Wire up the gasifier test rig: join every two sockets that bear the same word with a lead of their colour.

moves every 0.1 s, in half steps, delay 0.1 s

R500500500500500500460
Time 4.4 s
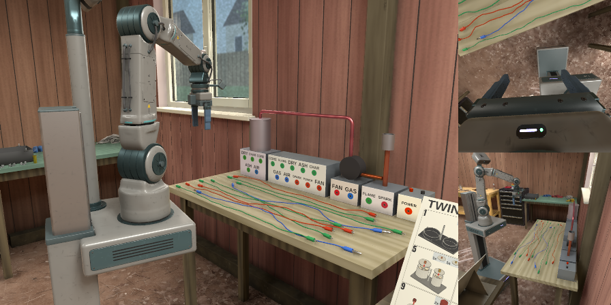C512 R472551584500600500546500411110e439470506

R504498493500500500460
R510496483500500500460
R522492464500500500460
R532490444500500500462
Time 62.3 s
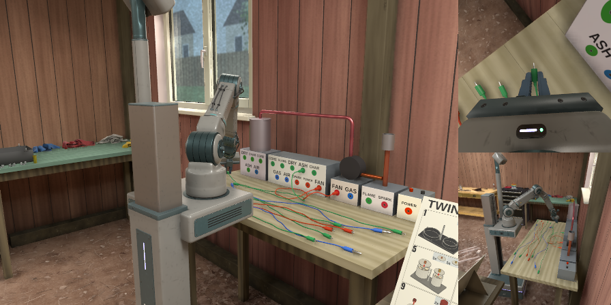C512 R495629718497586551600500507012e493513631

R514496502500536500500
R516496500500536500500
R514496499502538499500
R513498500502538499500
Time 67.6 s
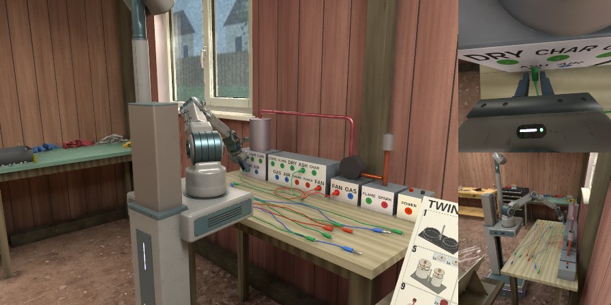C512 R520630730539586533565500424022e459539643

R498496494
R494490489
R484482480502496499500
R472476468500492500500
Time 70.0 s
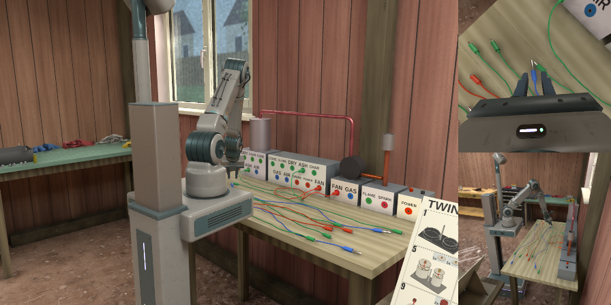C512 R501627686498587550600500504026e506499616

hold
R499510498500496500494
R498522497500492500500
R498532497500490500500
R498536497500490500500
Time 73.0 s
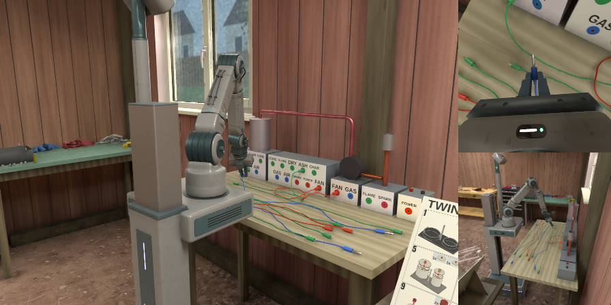C512 R518624679517586547594500465012e499494614

R554504491499534498500
R552508492500534500500
R552512495500534500500
R553514499500534497500
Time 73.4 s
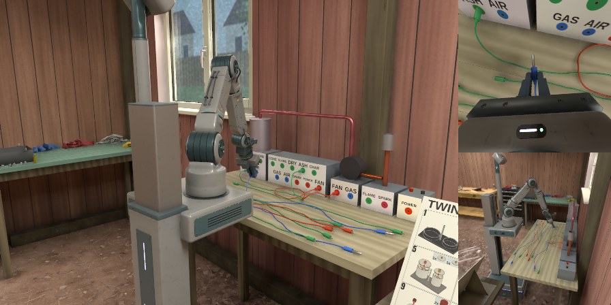C512 R529625677528587541582501442012e493497618

R551516503500530497500
R546516507500524500500
R539514507500518500500
R528510506500510500500
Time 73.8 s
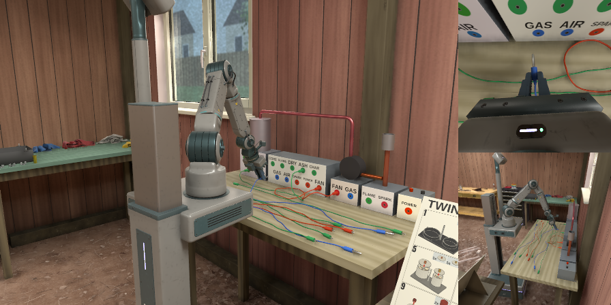C512 R540628678537587534568500427012e489503624

R515506506
R510504503500502500500
hold
hold
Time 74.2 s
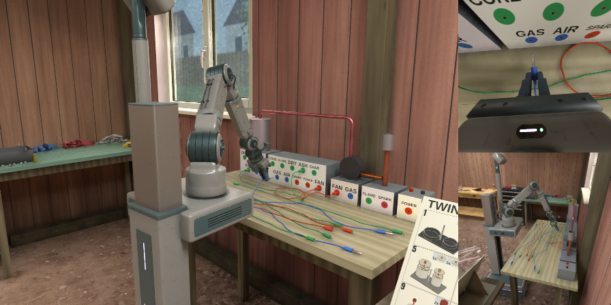C512 R543630679538587533565500424012e489505626

hold
hold
R506500508
R515502516
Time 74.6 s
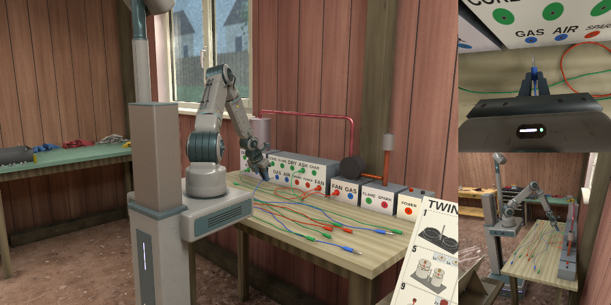C512 R543630680538587533565500424012e489505626

R522502521
R525502521
R522500521
R521500519502500499500
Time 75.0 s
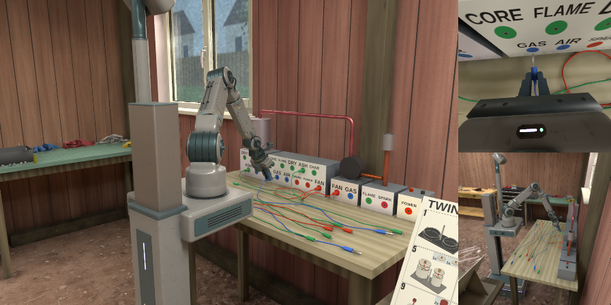C512 R548630684538587533565500424012e490508629

R519500518
R522498518
R519498518
R519498518502500499500
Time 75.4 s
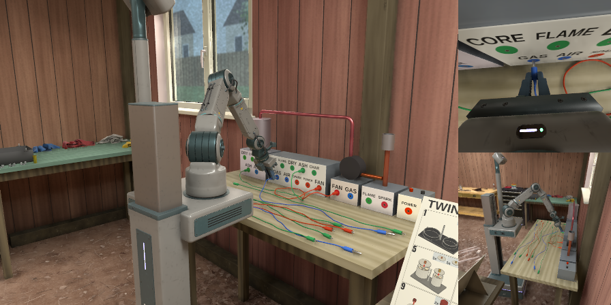C512 R552630688538587533565500424012e492511630

R519498518505500496500
R521498519505498493500
R518498516
R519498518
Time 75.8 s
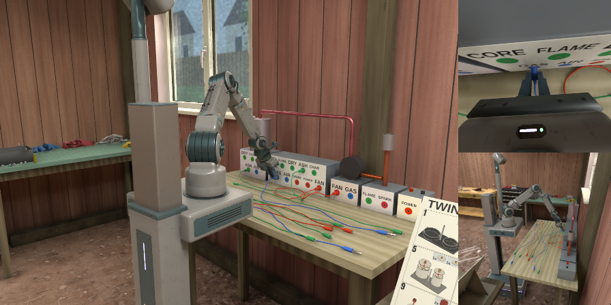C512 R554630689539586533565500424012e492512631

R518498519506500495500
R518498519
hold
hold
hold
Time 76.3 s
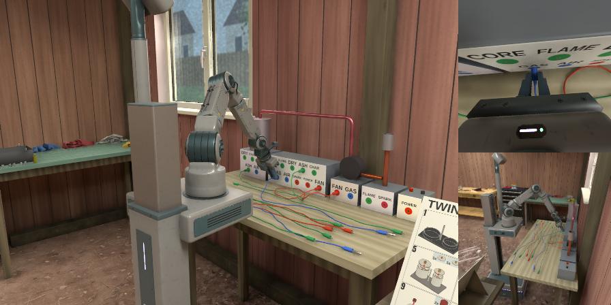C512 R554630690539586533565500424012e492513631

R513498513503498498500
R506498508502498499500
R501498504502500499500
R497498500500500500500
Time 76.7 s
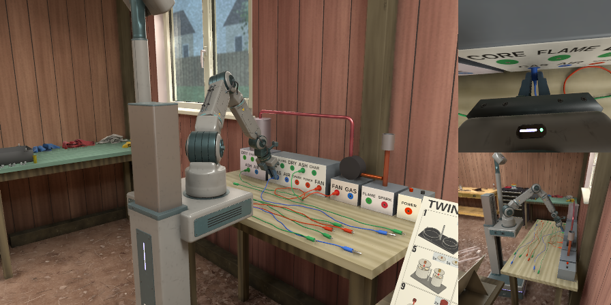C512 R554630690539586533565500424012e492512631

R496498498
hold
hold
R496500498500500500510
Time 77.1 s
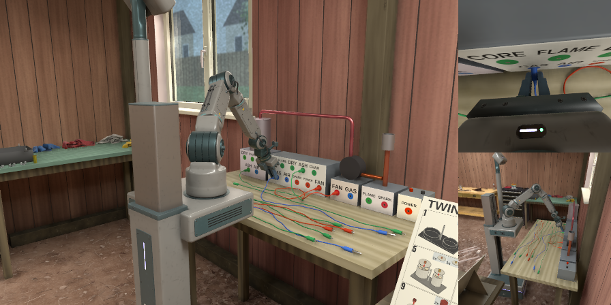C512 R554630690538586533565500424012e492512631

hold
hold
hold
R500496497500500500504
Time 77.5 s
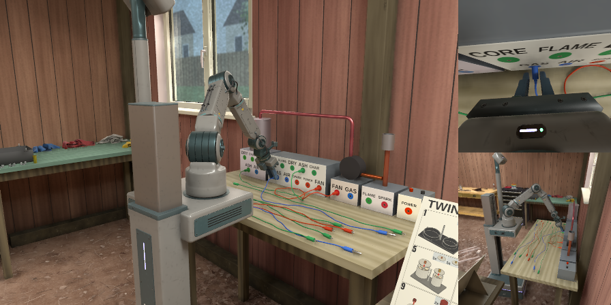C512 R553630689538586533565500424022e492512631

R497492492
R489484483
R481472469500502500500
R474460451500506500500
